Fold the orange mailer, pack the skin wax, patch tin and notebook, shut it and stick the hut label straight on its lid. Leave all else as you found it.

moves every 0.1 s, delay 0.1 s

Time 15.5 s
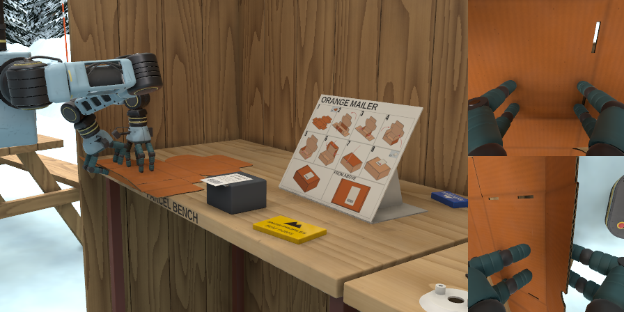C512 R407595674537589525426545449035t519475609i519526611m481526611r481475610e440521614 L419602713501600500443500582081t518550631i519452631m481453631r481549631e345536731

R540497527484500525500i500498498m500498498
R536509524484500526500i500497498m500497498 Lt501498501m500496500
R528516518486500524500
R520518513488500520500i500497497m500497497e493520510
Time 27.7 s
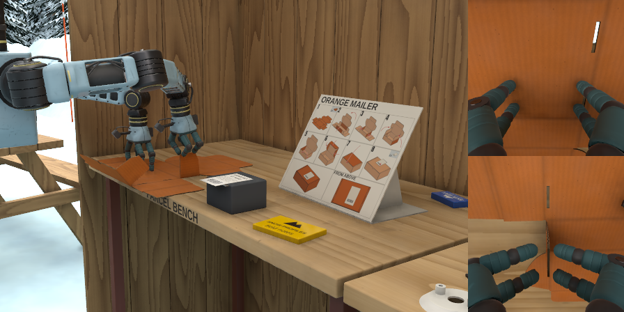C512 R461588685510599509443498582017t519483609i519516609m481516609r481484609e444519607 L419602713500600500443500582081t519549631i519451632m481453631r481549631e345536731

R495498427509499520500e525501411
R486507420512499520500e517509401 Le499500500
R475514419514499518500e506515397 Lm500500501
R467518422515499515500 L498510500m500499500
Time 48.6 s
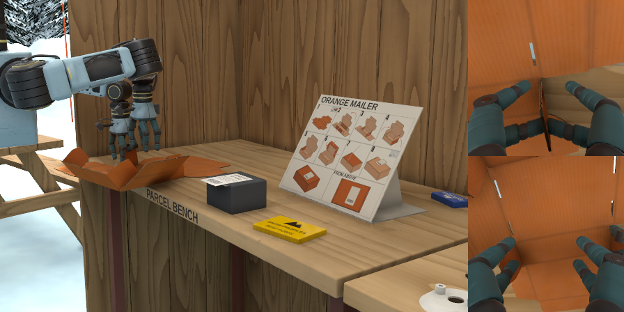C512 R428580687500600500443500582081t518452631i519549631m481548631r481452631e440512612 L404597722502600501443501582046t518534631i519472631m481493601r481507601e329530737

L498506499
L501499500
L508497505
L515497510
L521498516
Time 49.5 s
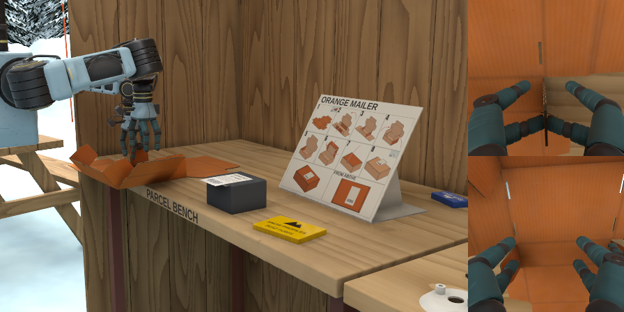C512 R428580687500600500443500582081t518452631i519549631m481548631r481452631e440512612 L413595729500600500443500582046t518534631i519472631m481493606r481506605e336530735

L525501519
L526501519
L524500518
L517500513
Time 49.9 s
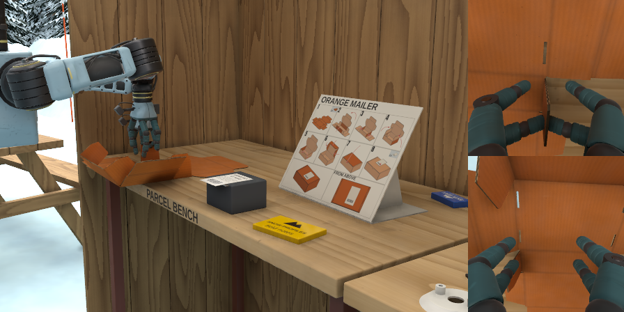C512 R428580687500600500443500582081t518452631i519549631m481548631r481452631e440512612 L421595736500600499443500582046t518534631i519472631m481493606r481506605e344531732

hold
R499499499
hold
hold
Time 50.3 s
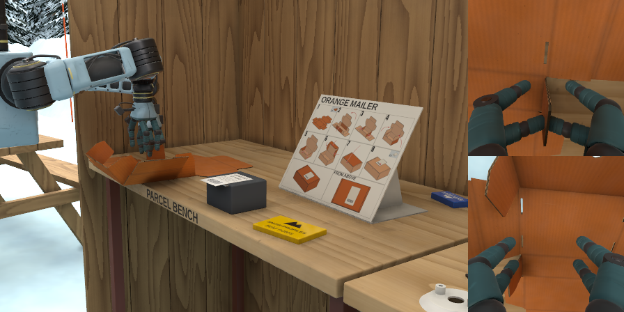C512 R428580687500600500443500582081t518452631i519549631m481548631r481452631e440512612 L425595738500600500443500582046t518534631i519472631m481493606r481506605e349531730

L500500499
R498505501500501500500
R495515506500503500500
R492527512500505500500
R490537517500507500500
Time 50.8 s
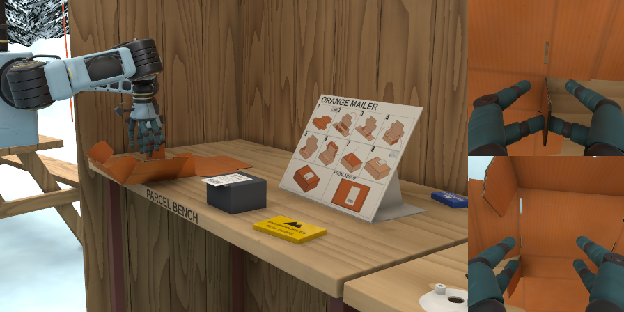C512 R427581688500600500444500583081t518452631i519549631m481548631r481452631e439513613 L425595738500600500443500582046t518534631i519472631m481493606r481506605e349531730

R490543516500507500500
R493545512e487524517
R495542506501503500500 Le503496499
R498537501
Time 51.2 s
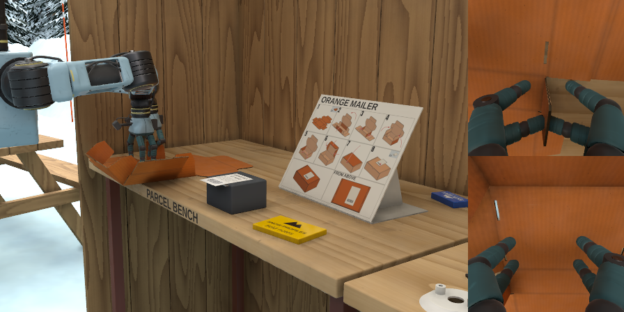C512 R424594693500600499450501587081t518452631i519549631m481548631r481452631e435521620 L425595739500600500443500582046t518534631i519472631m481493606r481506605e349531730

R499527499
R500516498
L496499498500501500500
R500510499500500500500m500501501 L490496498500502500500
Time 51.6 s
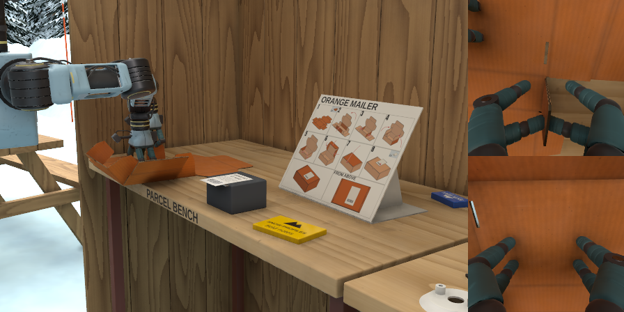C512 R424602694500600500451500587081t518451631i519549631m481548631r481451631e434525621 L425595738500600500443500582046t518534631i519472631m481493606r481506605e349530730

L484494496500503500500
L480494492500504500500
Rm500502501r500500501 L478495490500504500500
Rt501500501i500500501 L478498488499504501500
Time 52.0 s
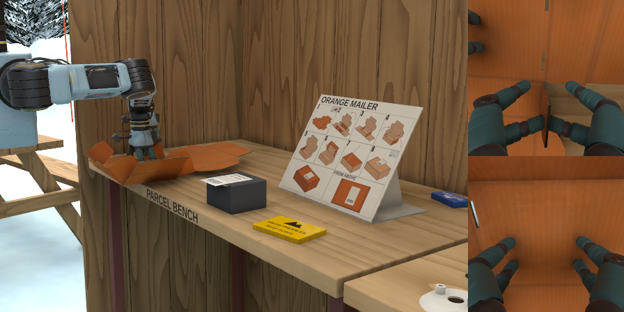C512 R424602694500600500451500587081t518451631i519548631m481548631r481451631e434525622 L421594737501600500446500584046t518534631i519472631m481493606r481506605e345529732

L477500488499504501500
L478503488499504501500
Rr500501501 L481504490500504500500
Ri500501500m500503500 L488503493
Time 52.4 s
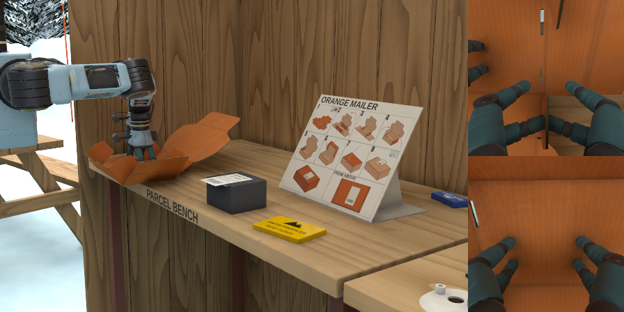C512 R424602694500600500451500587081t519451631i519548631m481547631r481451631e434525622 L414593734500600500449500586046t518534631i519472631m481493605r481507605e338529735

L494502496
Rm500504500
Rt501501500
Rr500501500
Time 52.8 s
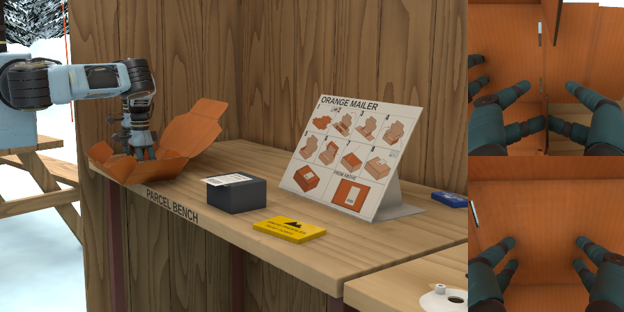C512 R424602694500600500451500587081t519451631i519548631m481548631r481451631e434525622 L411594732501600500451500587046t518534631i519472631m481493605r481507605e335529735

Rm500504500 L498501498
L493504495500499501500
Rt500501501m500504500 L487508492500498501500
L483512489
Rm500505500 L481515489
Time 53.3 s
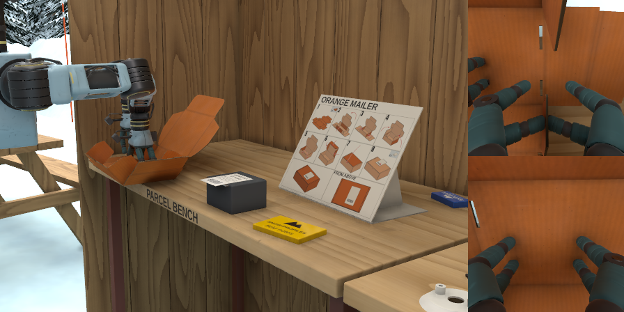C512 R424602694500600500451500587081t519451631i519549631m481548631r481451631e434525622 L410594731500600500451500587046t518534631i519472631m481493605r481507605e334529736

L482518490
L485519491
L489515494
hold
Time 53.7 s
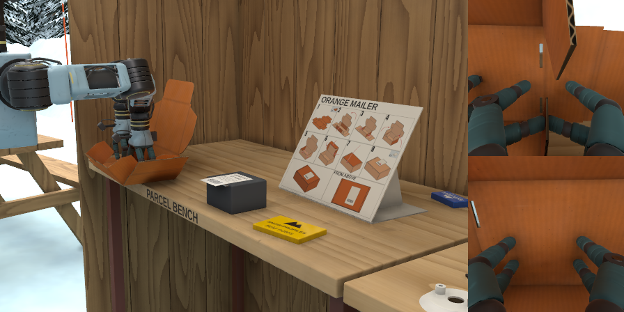C512 R424602694500600500451500587081t519452631i519549631m481548631r481451631e433525622 L404599728500600501450500587046t518534631i519472631m481494605r481507605e330531737

hold
Rm500505500
hold
hold
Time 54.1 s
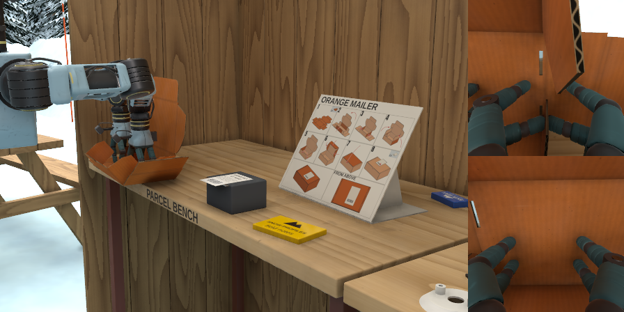C512 R424602694500600500451500587081t519452631i519549631m481548631r481452631e433525622 L403601727500600501450500587046t518534631i519472631m481494605r481507605e329532737

R499496499t500508495i500490492m500491491r500510491
R498481499t500512487i500487487m500488487r500513487
R497460498t500516485i500482484m500482484r500518483e505478493
R497443494501499500500t500512493i500488497m500488497r500511497e507469490
R498438488503499501500t500513496i500479493m500479493r500520493e512465481
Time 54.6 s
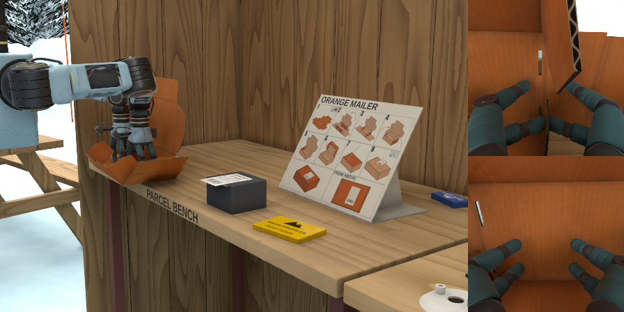C512 R423598694500600500451500587056t519464620i519536621m481537620r481464620e434522621 L403601727500600500450500587046t518534631i519472631m481494604r481507605e328532737

R498440481506498503500t500504496i500497496m500496496r500502496e518467470
R496448472515498507500t500505496i500491494m500491494r500509494
R490460463525497509500t500498496i500505496m500505496r500495496
R481479455535496508500t500503497i500496496m500496496r500505496
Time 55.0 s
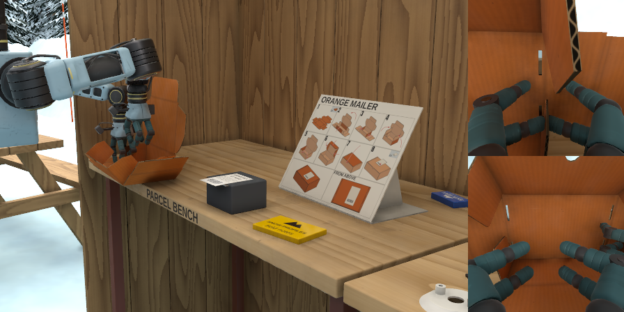C512 R423578690498600507450493586034t519474615i519524615m481524615r481476615e440511612 L403601727500600500450500587046t518534631i519472631m481494604r481507605e328531737

R471496450542495504500t500497500i500506500m500506500r500495500
R463508449544493501500t500498500i500504500m500504500r500496500
R461514452543493501500
R475519469531494502500i500502499
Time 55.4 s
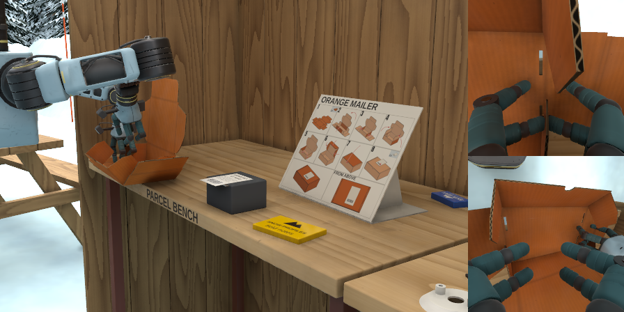C512 R416575676492588548447456572037t519473613i519526613m481526613r481474613e452512581 L403601727500600500450500587046t518534631i519472631m481494604r481507605e328531737

R494524488517496504500e501527468
R511521505504498507500
R520515513496499511500
R523508515492500515500
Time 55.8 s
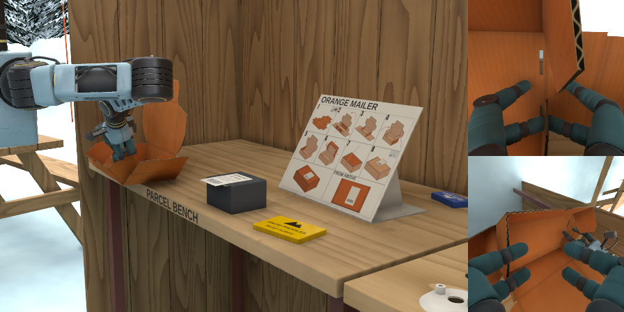C512 R412581669486571569446436555040t519472613i519528612m481528613r481472613e453522566 L403601727500600500450500587046t518534631i519472631m481494605r481507605e328531737

R524506516491500516500
R524507516491500516500t500496501
R520506515493500515500t500495502
R513504510495500510500
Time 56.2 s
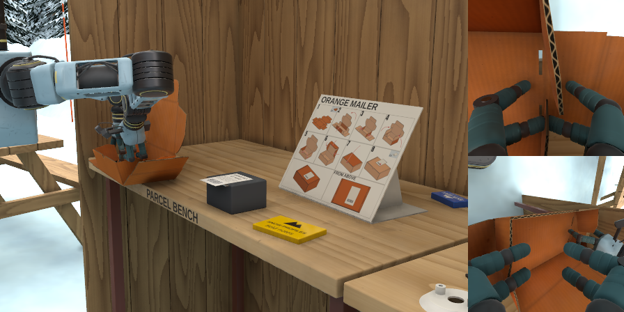C512 R419583674473575561457434562037t519475611i519528612m481528613r481472612e453519570 L403601727500600501450500587046t518534631i519472631m481494604r481507605e328531737

R506502505498500506500t500496502
hold
hold
hold
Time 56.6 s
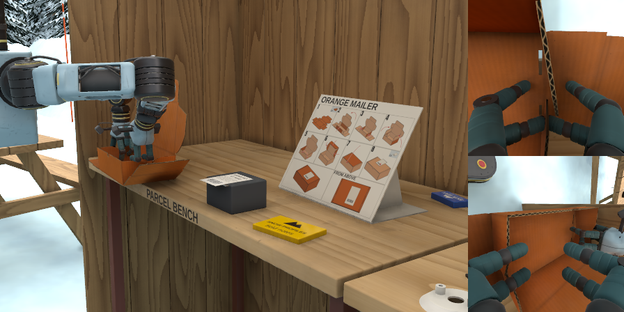C512 R422584676467574558463433565040t519472612i519528612m481528613r481472612e453522572 L403601727500600501450500587046t518534631i519472631m481494605r481507605e328531737

hold
hold
Rt500497501
Lt500483500i500509501
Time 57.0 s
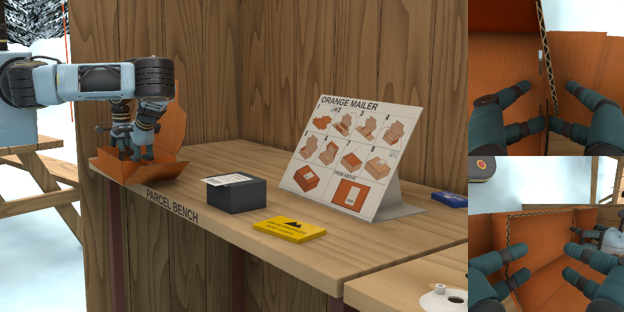C512 R422584676466574558463433565040t519472612i519528612m481528613r481472612e453522572 L403601727500600501450500587046t518534631i519472631m481494604r481507605e328531737

Lt500480499i500517495
Lt500474493i500517495
Lt500472486i500517494
Lt500473484i500516493
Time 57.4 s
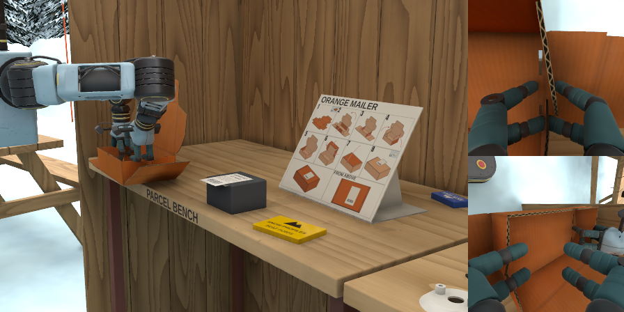C512 R422584676467574558463433565040t519472612i519528612m481528613r481472612e453522572 L403601727500600501450500587013t518514630i519485629m481494604r481507605e328531737

Lt500477483i500515492
Lt500478480i500516492
Lt500478479
Lt501479479i500519491
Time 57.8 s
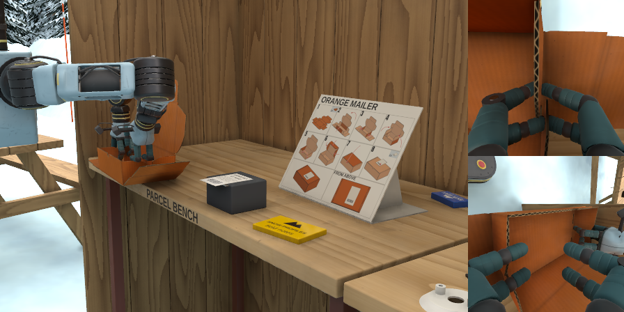C512 R422584676467574558463433565040t519472612i519528612m481528613r481472612e453522572 L403601727500600501450500587000t518499622i519486628m481494604r481507605e328531737

Lt501479479
hold
hold
hold
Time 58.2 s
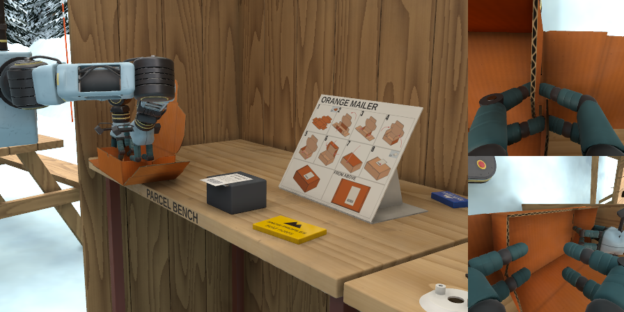C512 R422584676467574558463433565040t519472612i519528612m481528613r481472612e453522572 L403601727501600500450500587000t519496620i519483628m481494604r481507605e328531737

R501487501t500486508i500509507m500509506r500490507
R504473500t500484509e499488497
R512461492499500499500t500484509i500508506m500508506
R522459479497500498500t500496502 L500501499
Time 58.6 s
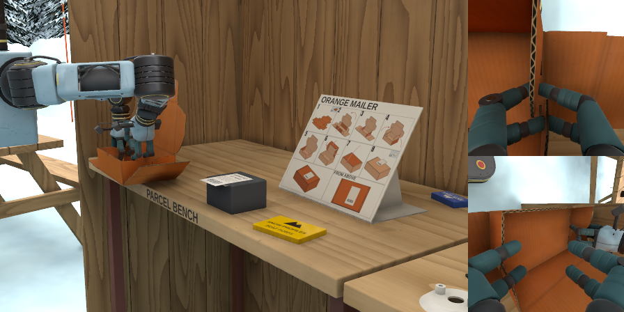C512 R423580677467574558463433565059t519460620i519535618m481535618r481465618e453521572 L403601727501600500450500587000t519496620i519483628m481494604r481507605e328531737

R534464462495500496500t500504499
R545472447493500496500
R551478437492500496500t500504498e488497450
R553483432493500497500t500502499e484499448
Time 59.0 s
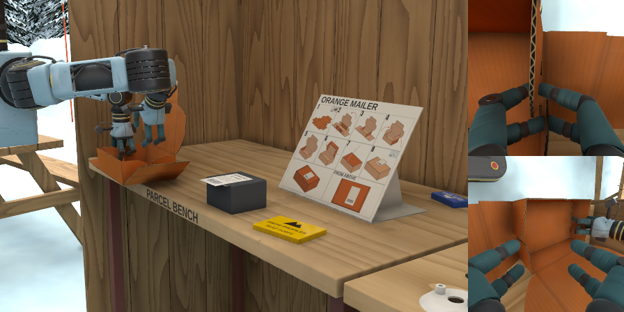C512 R435568665470579554461438568060t519461621i519538619m481538620r481463619e452516561 L403601727501600500450500587000t519496620i519483628m481494604r481507605e328531737

R549491429
R544503429500499501500
R535527438503499502500
R527548451505499503500
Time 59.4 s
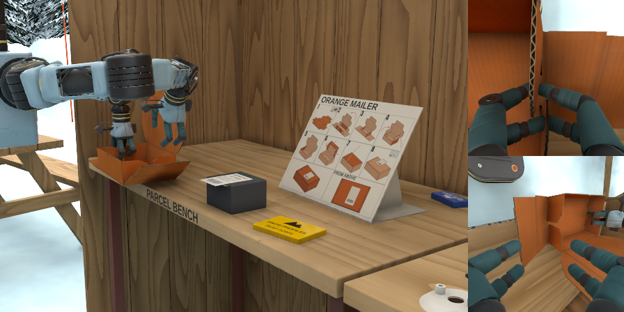C512 R451566642471581552460441570059t519462620i519538620m481538620r481463619e446518542 L403601727501600500450500587000t519496620i519483628m481494604r481507605e328531737

R517562468505500503500
R509565481503500502500
R502562493e504511505
R498554501e508508512
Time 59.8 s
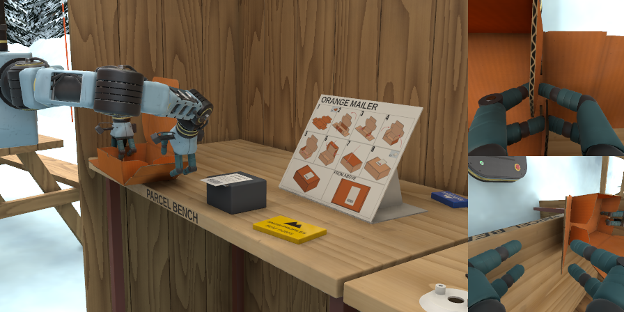C512 R457585632468576556462435566059t519462620i519538620m481538620r481463619e441525534 L403601727500600500450500587000t520496620i519483628m481494605r481507605e328531737

R492536514
R486515524498500498500
R483492529496500497500
R483476528493500496500
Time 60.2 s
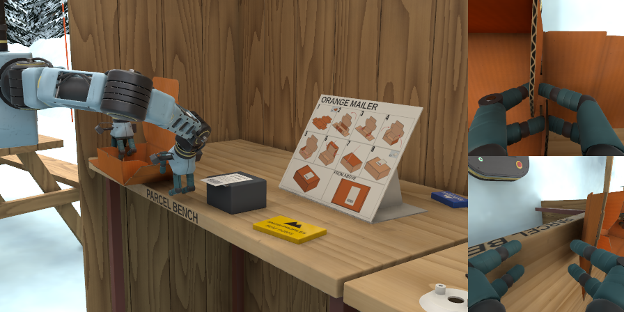C512 R454597636468577555462436567059t519462620i519538620m481538620r481463619e444527539 L403601727500600500450500587000t520496620i519483628m481494605r481507605e328531737

R483467528491501495500
R482466530490501494500
R480471534489500493500e514475537
R479477537489500493500e514475545
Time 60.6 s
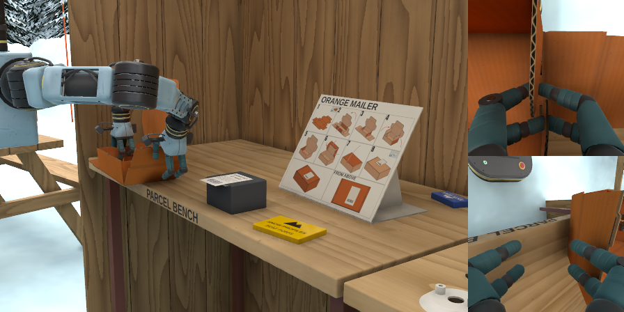C512 R449587645473584547459446573059t519462620i519538620m481538620r481463619e448523545 L403601727500600500450500587000t520496620i519483628m481494605r481507605e328531737

R478484539
R477490540497500499500
R476496540504500502500
R477501539508500505500
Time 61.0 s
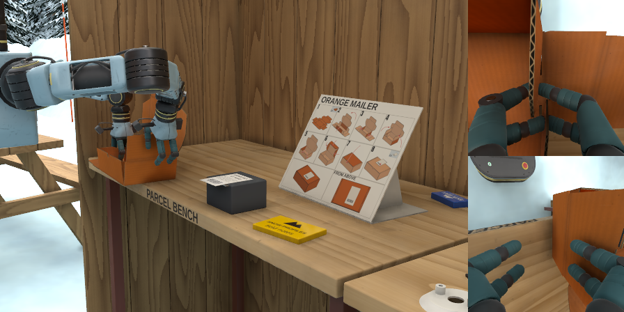C512 R442582658477589540456454577059t519462620i519538620m481538620r481463619e452516560 L403601727500600500450500587000t520496620i519483628m481494605r481507605e328531737

R477507539510500505500
R478513537509500505500e503510529
R480520534504500501500m500501500
R482525529496500498500
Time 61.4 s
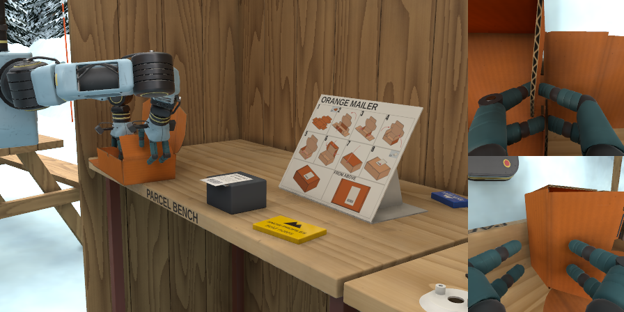C512 R435584671472583548459444572057t519462620i519536619m481535619r481463619e453519569 L403601727500600500450500587000t520496620i519483628m481494605r481507605e328531737

R488526520488500493500m500503500
R493524510484500491500m500503500
R498516503487500492500m500503500
R500508500492500495500
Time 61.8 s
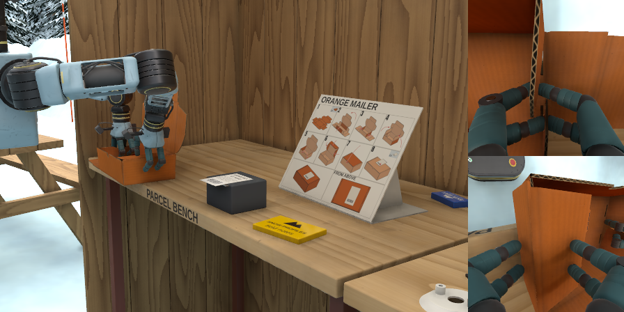C512 R431593677478590538456456578058t519462620i519537619m481537619r481463619e452518583 L403601727500600500450500587000t520495620i519483628m481494605r481507605e328532737

Rm500502501
R500501499
hold
Ri500501501
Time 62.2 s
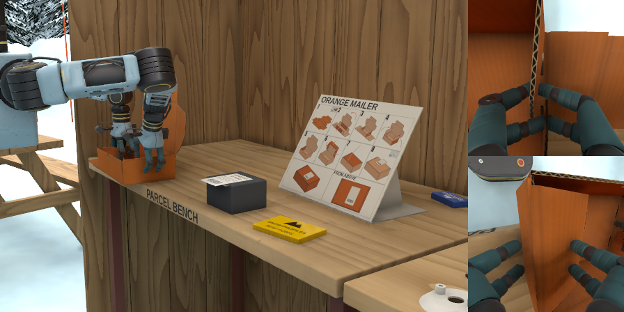C512 R431594677480592534454461580059t519462620i519537619m481539620r481463619e451517587 L403601727500600500450500587000t519495620i519483628m481494605r481507605e328532737

R500502499497500498500t500512490i500500501m500499500r500512490
R499505500493500495500i500499500
R499509500488500493500t500511491i500499500r500511491
R500511500484500491500t500505498r500509496
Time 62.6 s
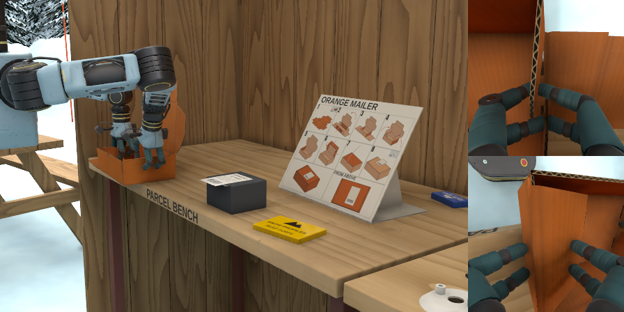C512 R431595677483594530453465581047t519473611i519537619m481538620r481472612e451517588 L403601727500600500450500587000t519495620i519483628m481494605r481507605e328532737

R500512499483500490500i500493498m500491498r500504499
R500512498483500490500t500501501r500502501
R500511498485500491500i500493498e487495531
R501509497487500493500t500501500i500496500r500502501
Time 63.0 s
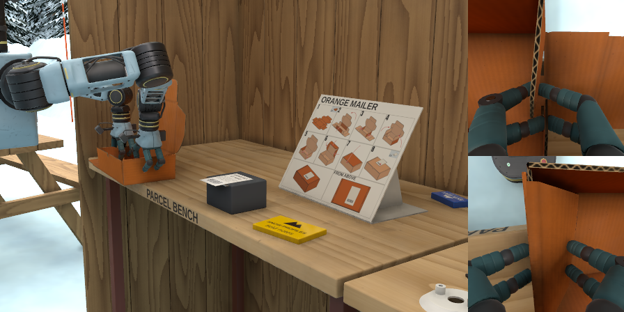C512 R431598676493599512451486586040t519476611i519531617m481532618r481476610e448515598 L403601727500600500450500587000t519495620i519483628m481494605r481507605e328532737

R501507496490500494500t500503498i500495498m500496498r500504499
R502506496493500496500m500496498r500505498
R502504495496500497500t500505496i500491492m500490492r500507495
R502503495t500505497i500491493
